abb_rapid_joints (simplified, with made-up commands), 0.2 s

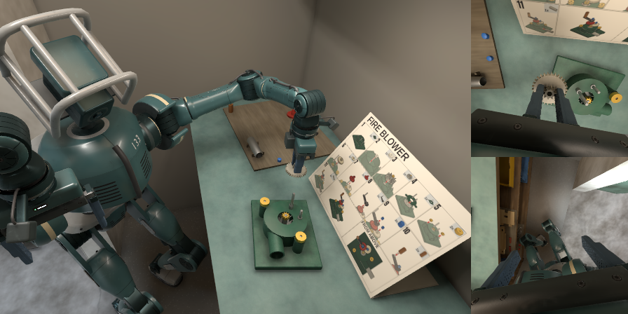R joints 151 52 -100 110 -40 112 -94, 277 -221 303, -1 0 -100, -35 -94 0, 110. L joints 112 52 -92 85 102 -106 -110, 488 317 162, 0 0 -100, 59 -81 -1, 21. Torso joints 252. Base. Camera 670 -288 733, -41 62 -67, 83 55 1
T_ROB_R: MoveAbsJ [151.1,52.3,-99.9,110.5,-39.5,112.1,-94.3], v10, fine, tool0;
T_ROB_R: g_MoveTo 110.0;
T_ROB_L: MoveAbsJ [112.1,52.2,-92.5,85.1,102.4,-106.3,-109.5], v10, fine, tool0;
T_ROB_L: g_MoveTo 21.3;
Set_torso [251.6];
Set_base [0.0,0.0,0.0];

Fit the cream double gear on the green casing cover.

T_ROB_R: MoveAbsJ [151.1,52.5,-100.0,110.7,-39.6,111.9,-94.2], v10, fine, tool0;
T_ROB_L: MoveAbsJ [111.2,41.7,-91.0,75.8,102.8,-106.5,-121.0], v400, fine, tool0;
T_ROB_L: g_MoveTo 0.0;
Set_torso [253.1];
